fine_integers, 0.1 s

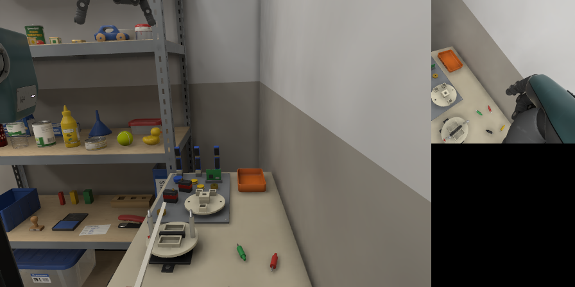R 371 -269 478, -2 1 -100, 100 3 -2, 72, tips 15 -12 123, 15 105 124, 6 43 74, -10 40 66, -21 39 61. Base. Camera 389 -793 397, 26 92 -30, 96 -29 -4
37060,-26899,47786,-21762,-22396,148,7154,1510,-1231,12298,1513,10518,12383,603,4327,7444,-992,4034,6649,-2116,3874,6079,0,0,0

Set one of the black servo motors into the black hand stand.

37192,-28454,46389,-20957,-22716,302,7161,1492,-1200,12307,1587,10564,12423,607,4370,7488,-1007,4036,6663,-2080,3867,6059,-1,-3,0
